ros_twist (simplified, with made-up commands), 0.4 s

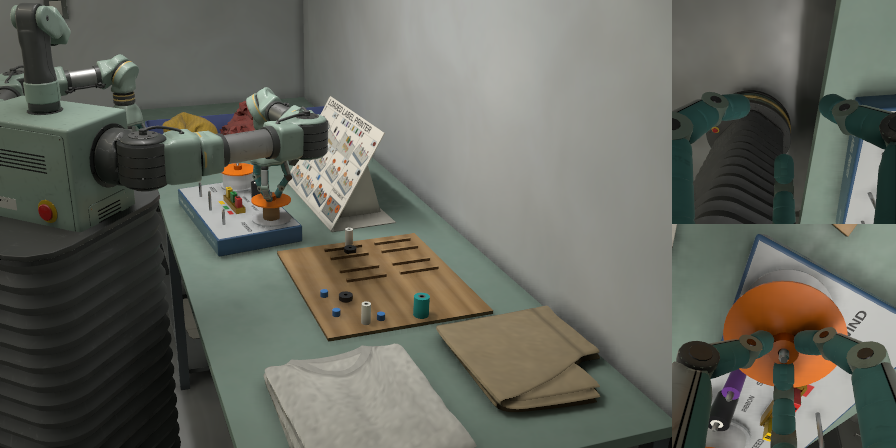R 557 -206 125, 5 -1 -100, -70 71 -4, 18, tips 0 -18 146, 15 9 146, -14 8 146. L 596 271 157, 0 0 -100, 96 -26 0, 61, tips 0 39 146, 33 -19 146, -34 -19 146. Base. Camera -1123 -1146 866, 84 38 -40, 41 -91 0

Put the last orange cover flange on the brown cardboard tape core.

right_twist: {linear: {x: 0.001, y: -0.001, z: -0.001}, angular: {x: 0.00, y: 0.00, z: 0.00}}
right_gripper: {position: 0.004}
right_thumb: {thumb_x: 0.000, thumb_y: -0.013, thumb_z: 0.008}
right_index: {index_x: 0.011, index_y: 0.007, index_z: 0.008}
right_middle: {middle_x: -0.013, middle_y: 0.008, middle_z: 0.011}
left_twist: {linear: {x: 0.000, y: 0.001, z: 0.006}, angular: {x: 0.00, y: 0.00, z: 0.02}}
left_gripper: {position: 0.062}
left_thumb: {thumb_x: 0.000, thumb_y: 0.000, thumb_z: 0.000}
left_index: {index_x: 0.000, index_y: 0.000, index_z: 0.000}
left_middle: {middle_x: 0.000, middle_y: 0.000, middle_z: 0.000}
cmd_vel: {linear: {x: 0.000, y: 0.000}, angular: {z: 0.000}}
